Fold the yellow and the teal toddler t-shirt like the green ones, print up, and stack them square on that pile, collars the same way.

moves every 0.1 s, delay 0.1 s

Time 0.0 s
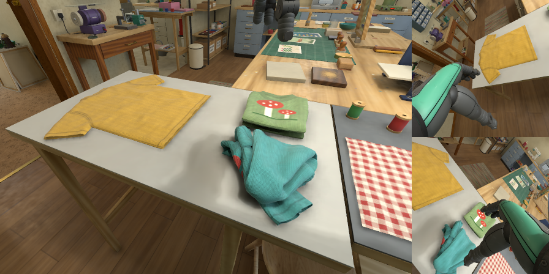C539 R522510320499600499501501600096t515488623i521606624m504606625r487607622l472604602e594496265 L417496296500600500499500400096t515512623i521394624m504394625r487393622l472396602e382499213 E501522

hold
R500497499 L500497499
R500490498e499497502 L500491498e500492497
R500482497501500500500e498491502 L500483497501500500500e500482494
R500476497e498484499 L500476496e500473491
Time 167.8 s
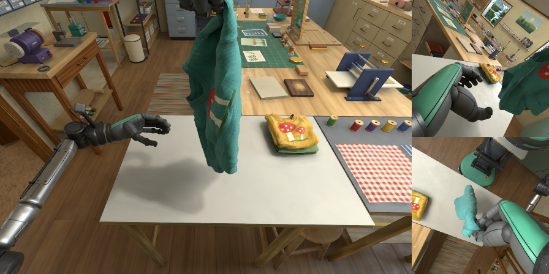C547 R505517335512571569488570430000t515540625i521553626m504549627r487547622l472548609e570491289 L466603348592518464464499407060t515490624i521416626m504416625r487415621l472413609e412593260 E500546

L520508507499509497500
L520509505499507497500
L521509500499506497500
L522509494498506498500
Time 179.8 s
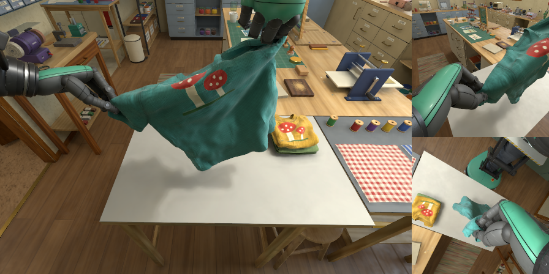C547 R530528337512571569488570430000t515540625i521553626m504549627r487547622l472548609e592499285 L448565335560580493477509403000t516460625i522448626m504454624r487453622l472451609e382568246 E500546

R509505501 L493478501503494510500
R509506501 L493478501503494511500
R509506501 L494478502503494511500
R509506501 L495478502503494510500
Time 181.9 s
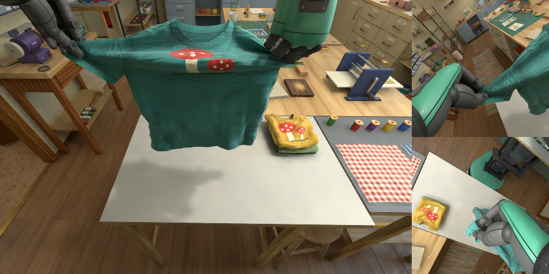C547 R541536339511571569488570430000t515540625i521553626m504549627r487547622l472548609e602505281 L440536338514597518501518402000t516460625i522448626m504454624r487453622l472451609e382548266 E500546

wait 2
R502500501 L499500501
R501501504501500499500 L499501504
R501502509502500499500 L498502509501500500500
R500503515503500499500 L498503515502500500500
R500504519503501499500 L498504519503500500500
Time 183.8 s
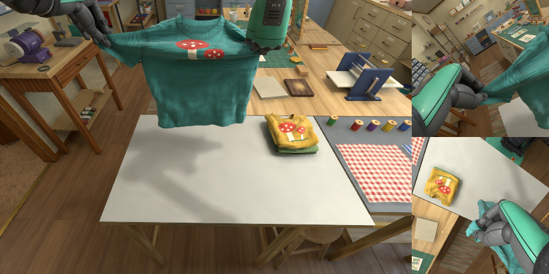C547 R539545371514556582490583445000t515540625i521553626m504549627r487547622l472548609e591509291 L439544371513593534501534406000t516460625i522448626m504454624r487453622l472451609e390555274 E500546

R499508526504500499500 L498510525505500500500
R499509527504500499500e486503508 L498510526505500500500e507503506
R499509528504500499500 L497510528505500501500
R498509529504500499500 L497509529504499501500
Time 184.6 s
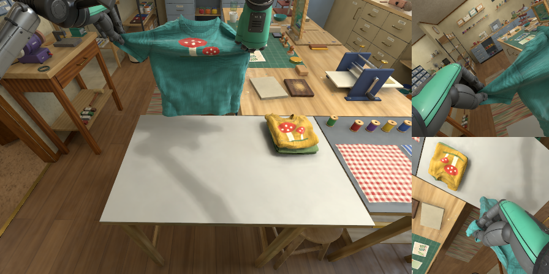C547 R537552394515548587492588453000t515540625i521553626m504549627r487547622l472548609e578514299 L437551393511589545501545411000t516460625i522448626m504454624r487453622l472451609e398558282 E500546

R499511528504500499500 L497511527505499500500
R499511527504500499500 L497512527505499500500
R499512525503500500500 L498512525505499501500
R499512524503500500500 L497513523505499501500
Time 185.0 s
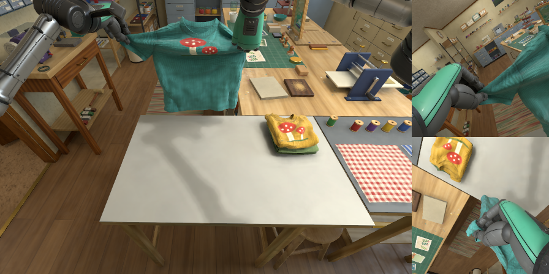C547 R537556405515544589493590457000t515540625i521553626m504549627r487547622l472548609e569518302 L437556405510586550501550413000t516460624i522448626m504454624r487453622l472451609e404559286 E500546

R500513521504500499500 L498514521504500501500
R500514519504500499500 L498515519504500501500
R500515516504500499500 L498516515505499500500
R499516513503500499500 L498518512505499500500
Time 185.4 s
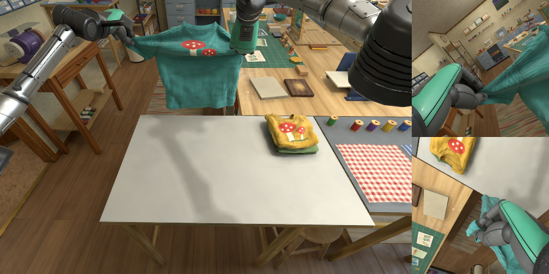C547 R536562413515540590493592461000t515540625i521553626m504549627r487547622l472548609e559523304 L437561413509584554500554416000t516460624i522448626m504454624r487453622l472451609e409559289 E500546

R500519510 L498521510
R500521508 L498523508
R501523506501500500500 L498524506
R501522504 L498524504
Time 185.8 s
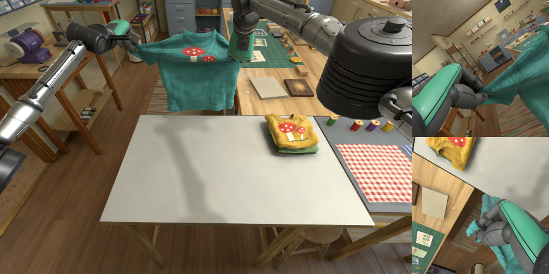C547 R536570417515538591494592462000t515540625i521553626m504549627r487547622l472548609e551529305 L436569417508582557500557418000t516460624i522448626m504454624r487453622l472451609e412562290 E500546

R502518503 L499521502
R501513501 L499516501
R500507500 L498509500
hold
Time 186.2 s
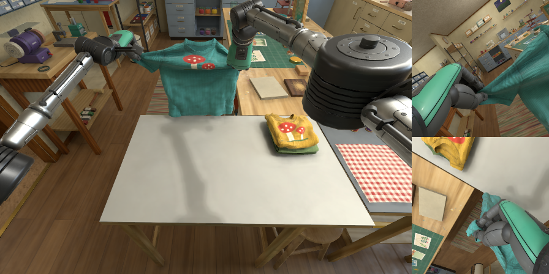C547 R536577418515538591494593463000t515540625i521553626m504549627r487547622l472548609e547533304 L437576418508582557500557418000t516460624i522448626m504454624r487453622l472451609e414564290 E500546

hold
hold
R501500500
hold
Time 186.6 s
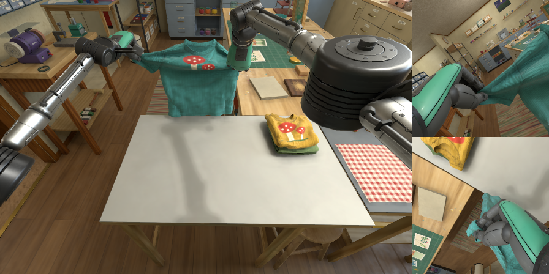C547 R536577418515538591494593463000t515540625i521553626m504549627r487547622l472548609e547533304 L437576418508582557500557418000t516460624i522448626m504454624r487453622l472451609e414565290 E500546

hold
hold
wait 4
R501502498 L498504497
R501505495 L498507494
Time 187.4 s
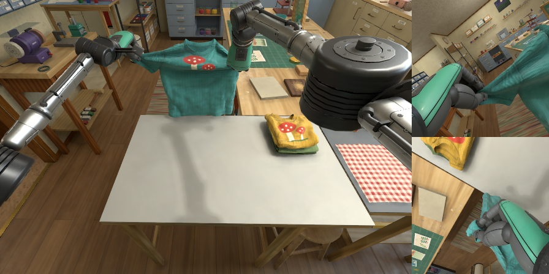C547 R536577419515538591494593463000t515540625i521553626m504549627r487547622l472548609e546534304 L437576418508582557500557418000t516460624i522448626m504454624r487453622l472451609e414565290 E500546

R501509492499500500500 L498512491
R501512490e522497501 L498514489e491508490
R501515488499500500500 L498516488
R501516486499501500500 L498518486
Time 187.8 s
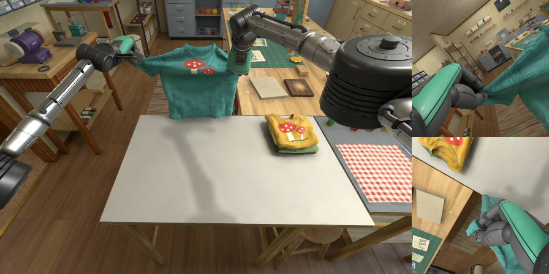C547 R536580416515538591494592462000t515540625i521553626m504549627r487547622l472548609e555533305 L436579416508582557500557418000t516460624i522448626m504454624r487453622l472451609e412567287 E500546

R501516485498501500500 L498520485
R501516485498500500500 L498518484
R501515485 L499518484500500499500
R501515484499500501500 L498518483
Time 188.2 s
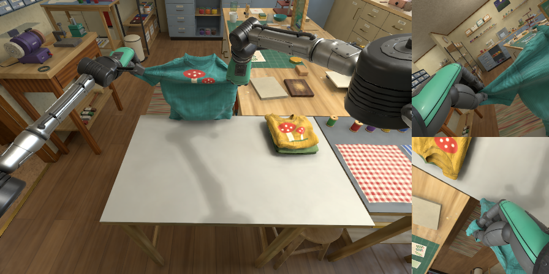C547 R536587410515540590494592461000t515540625i521553626m504549627r487547622l472548609e563533305 L437586410508582557500557418000t516460624i522448626m504454624r487453622l472451609e409572282 E500546

R502515484 L498517483501500499500
R502515484499500500500 L498516483
R501515484499500500500 L498517483501500500500
R500514483498500500500 L498516483501500500500
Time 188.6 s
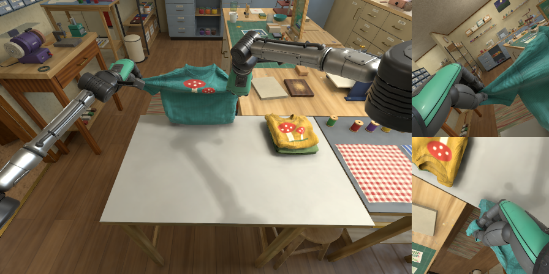C547 R536593404515541590493591460000t515540625i521553626m504549627r487547622l472548609e570534304 L437592404508581558501558419000t516460624i522448626m504454624r487453622l472451609e407577276 E500546

R501514483e512499497 L498517482501500500500
R501514483e511497497 L498516482501500499500
R501514483 L498516481501500500500
R501513482499501500500 L498514482502500500500
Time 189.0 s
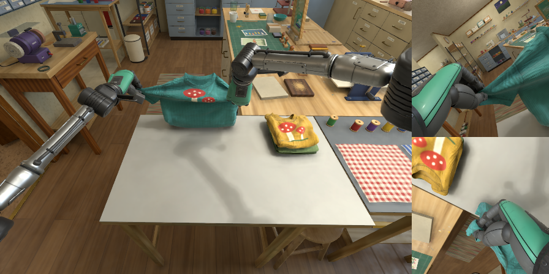C547 R536599397515542589493591458000t515540625i521553626m504549627r487547622l472548609e575534303 L437598397508580559500560420000t516460624i522448626m504454624r487453622l472451609e405582269 E500546

R501514482 L499515482
R501514482499500500500 L499515482
R501514483499500500500 L498515482501500500500
R501513483498500500500 L498514482
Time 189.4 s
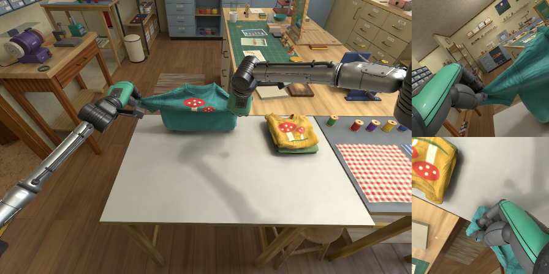C547 R536605391515543589493590457000t515540625i521553626m504549627r487547622l472548609e579534301 L437604390508579561500561421000t516460624i522448626m504454624r487453622l472451609e405586262 E500546

R501513483 L499514482
R501513482498500500500 L499514483500501500500e495503484
R501514482 L499514483
R501513482498500500500 L499514482500501501500
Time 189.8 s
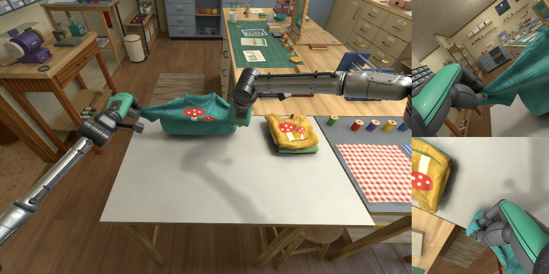C547 R536610384515545588493589455000t515540625i521553626m504549627r487547622l472548609e582535300 L437610383508578562500562421000t516460624i522448626m504454624r487453622l472451609e404590255 E500546

R501513482 L499514482
R502513482498501500500 L499514482
R502513482 L499513482
R501512482498500500500 L499513482500501501500
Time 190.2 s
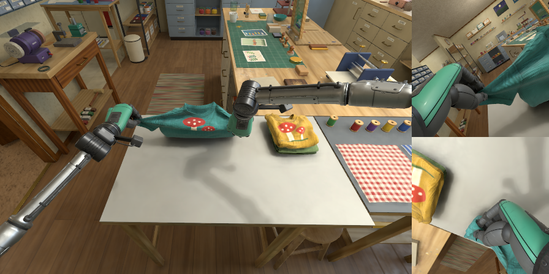C547 R536615377514547587492588454000t515540625i521553626m504549627r487547622l472548609e585537299 L436615376508578562498562421000t516460624i522448626m504454624r487453622l472451609e404592248 E500546

R501512482498500500500 L499513482
R501512482e506501497 L499513482
R501512482498501500500e504501498 L499513482
R501512482e504501498 L499512482499501501500
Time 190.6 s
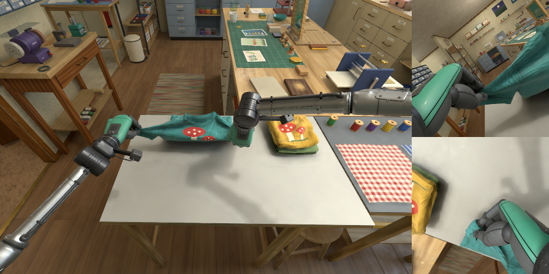C547 R536620370514549586492587452000t515540625i521553626m504549627r487547622l472548609e588538298 L436620369508578561497562421000t516460624i522448626m504454624r487453622l472451609e404594241 E500546

R501512481497501500500 L499512482498501501500
R501512481497501501500 L499512482498500501500
R501511481497501501500 L499512482498500501500
R501511481497501500500 L500511481498500502500
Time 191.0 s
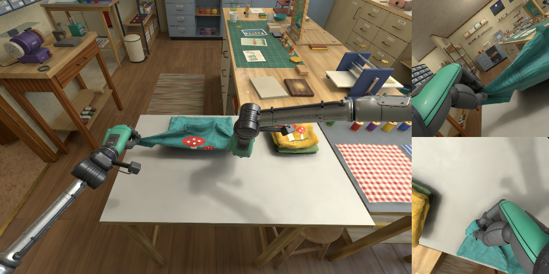C547 R536625362515552584491586449000t515540625i521553626m504549627r487547622l472548609e589539297 L437625362507580560496560420000t516460624i522448626m504454624r487453622l472451609e404595234 E500546

R501510481497501500500 L499511481498500502500
R501510481497502500500 L499511481498500502500
R501510481497502500500 L499511482498500501500
R501510480497501500500 L499510481498500501500
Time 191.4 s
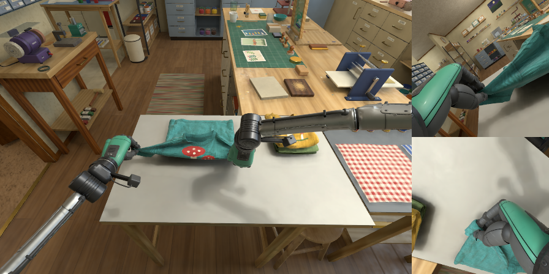C547 R536629355515555582489584446000t515540625i521553626m504549627r487547622l472548609e591541296 L437630354506581558494558419000t516460624i522448626m504454624r487453622l472451609e405595227 E500546

R501509480497501500500 L500510481497501501500
R501509480497502501500 L500510481496502501500
R501509480496503501500 L499509481495502501500
R501508480495503501500 L498508480495502501500
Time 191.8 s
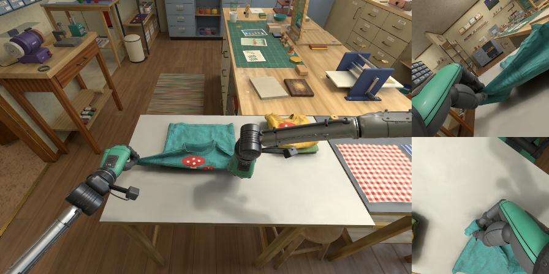C547 R536633347516558580488581443000t515540625i521553626m504549627r487547622l472548609e592542295 L437634346505584554492555417000t516460624i522448626m504454624r487453622l472451609e404594222 E500546

R501507482496503500500 L498508481495502501500
R501506483497502500500 L499507483495502501500
R501505486497502500500 L499505487496502500500
R501503490 L499503491
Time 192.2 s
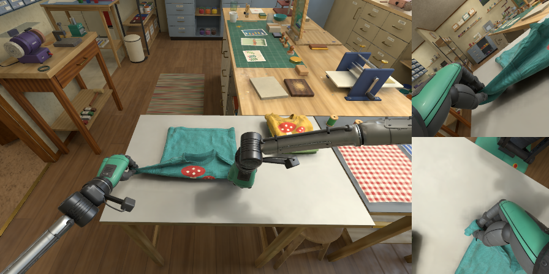C547 R536636339518563576485578439000t515540625i521553626m504549627r487547622l472548609e594544294 L437637339506587549489549413000t516460624i522448626m504454624r487453622l472451609e400590218 E500546

L499502495499501500500
R501501498499500500500
hold
hold
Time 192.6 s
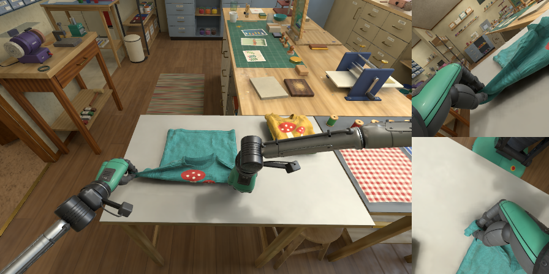C547 R536637337519564574484577438000t515540625i521553626m504549627r487547622l472548609e594545294 L437638336507588547488547413000t516460624i522448626m504454624r487453622l472451609e398588217 E500546

hold
hold
hold
hold
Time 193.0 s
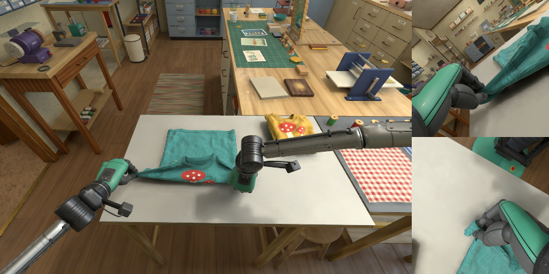C547 R536637337519564574484577438000t515540625i521553626m504549627r487547622l472548609e594545294 L437638336507588547488547413000t516460624i522448626m504454624r487453622l472451609e398588217 E500546

hold
R500500499 L500500499
R500501499 L500501498
R500502498 L501503497501500500500
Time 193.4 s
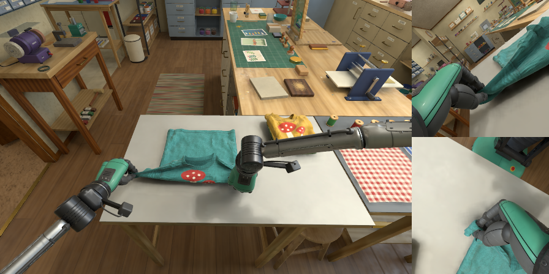C547 R536638337519564574484577438000t515540625i521553626m504549627r487547622l472548609e594545294 L437638336507588547488547413000t516460624i522448626m504454624r487453622l472451609e398588217 E500546

R500503498e499498501 L502504496502500500500
R500504497 L503504495502500500500
R499504497 L503505494502500500500
R499505496 L503505494502500500500
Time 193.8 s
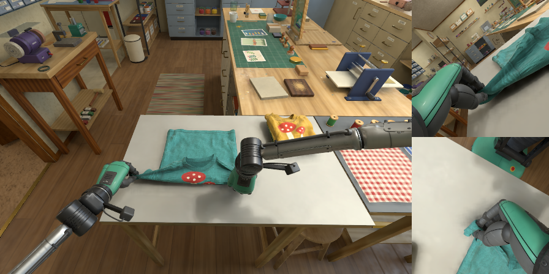C547 R536639336519564574484577438000t515540625i521553626m504549627r487547622l472548609e594545294 L438640335507587549488549414000t516460624i522448626m504454624r487453622l472451609e401590214 E500546

R499504497 L503505495502499500500
R500504497 L503504495502500500500
R499503498 L503504495502500499500
R499502498 L503502496502500499500
